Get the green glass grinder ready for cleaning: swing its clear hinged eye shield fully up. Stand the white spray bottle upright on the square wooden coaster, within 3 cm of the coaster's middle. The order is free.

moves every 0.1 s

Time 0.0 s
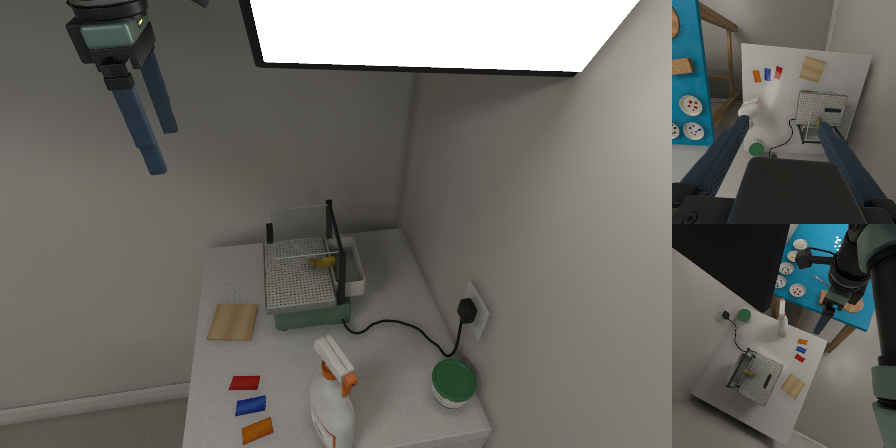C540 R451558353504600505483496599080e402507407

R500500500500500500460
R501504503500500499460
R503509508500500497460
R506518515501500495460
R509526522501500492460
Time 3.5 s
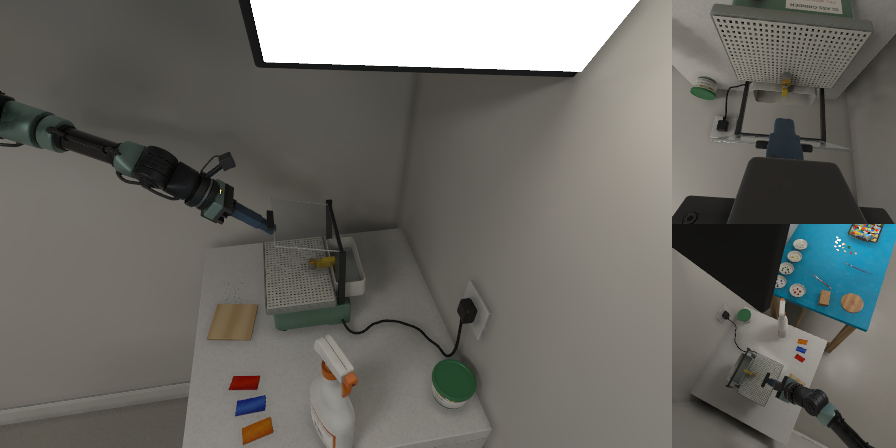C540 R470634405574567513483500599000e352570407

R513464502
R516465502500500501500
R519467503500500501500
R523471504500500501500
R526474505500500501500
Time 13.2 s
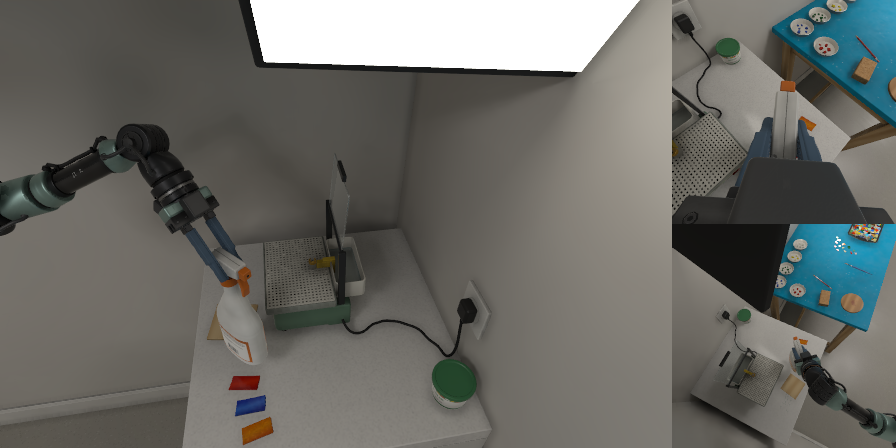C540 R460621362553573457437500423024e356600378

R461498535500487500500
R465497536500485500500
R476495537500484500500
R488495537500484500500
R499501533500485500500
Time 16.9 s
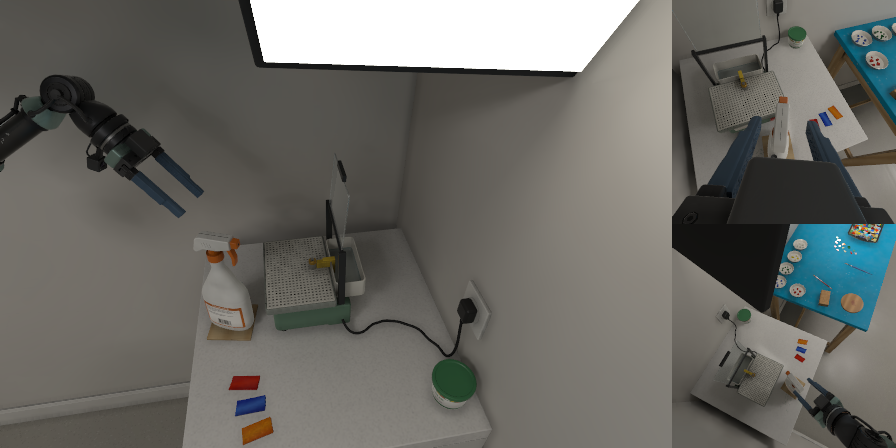C540 R437606392566573482474500403052e333592374

R498488500
hold
hold
R500500500
hold
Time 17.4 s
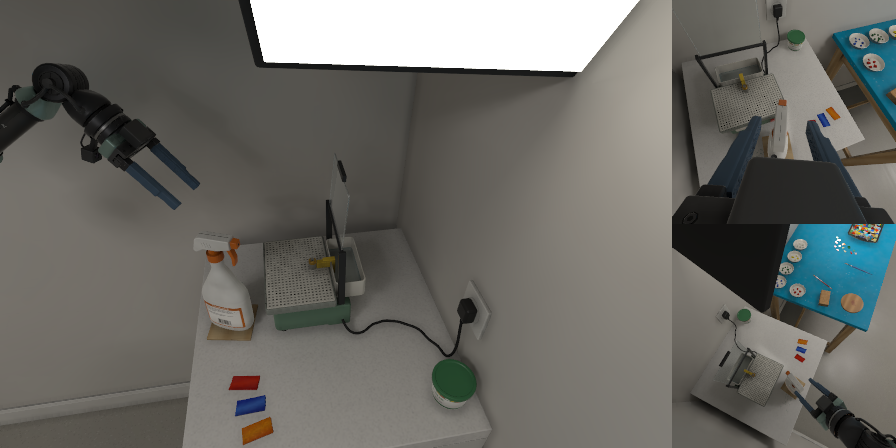C540 R436603392566573482474500403052e333591375

hold
hold
hold
hold
hold
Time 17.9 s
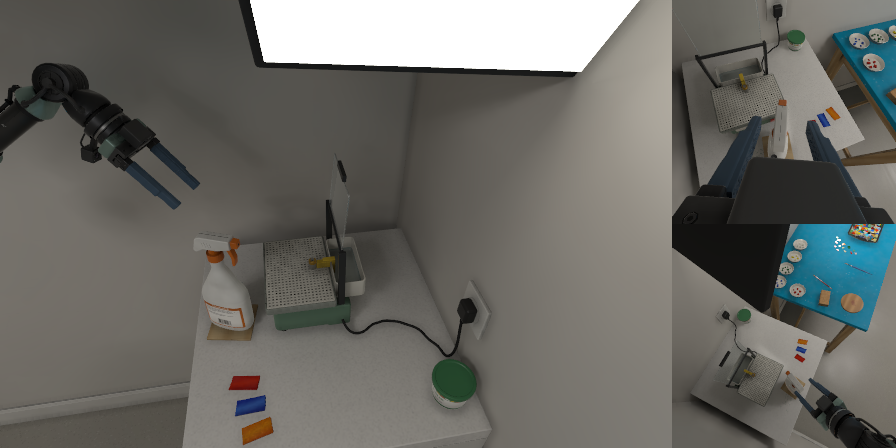C540 R436603392566573482474500403052e333591375

done
